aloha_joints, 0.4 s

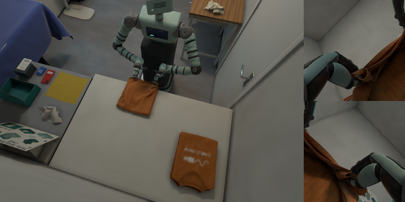R joints 26 33 -55 117 -57 -73 113, 501 -83 27, 93 9 -36, 36 3 93, 5, tips 12 30 104, 18 47 106, 4 48 106. L joints 60 45 -92 118 -23 -116 145, 502 87 26, 93 -10 -36, -36 4 -93, 5, tips 12 -29 104, 18 -46 105, 4 -48 105. Torso joints 155. Base. Camera 1233 270 1315, -40 -11 -91, -28 96 1
[1.045, 0.784, -1.602, 2.066, -0.399, -2.024, 2.539, 0.06, 0.012, -0.029, 0.104, 0.018, -0.046, 0.105, 0.004, -0.048, 0.105, 0.460, 0.580, -0.954, 2.048, -1.003, -1.266, 1.975, 0.06, 0.012, 0.030, 0.104, 0.018, 0.047, 0.106, 0.004, 0.048, 0.106, 0.155, 0.000, 0.000, 0.000]

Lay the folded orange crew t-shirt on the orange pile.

[1.043, 0.789, -1.593, 2.089, -0.394, -2.031, 2.523, 0.52, 0.013, -0.012, 0.104, 0.018, -0.067, 0.105, 0.004, -0.066, 0.105, 0.457, 0.582, -0.951, 2.071, -0.993, -1.267, 1.956, 0.51, 0.012, 0.012, 0.104, 0.018, 0.066, 0.105, 0.004, 0.066, 0.105, 0.155, 0.000, 0.000, 0.000]
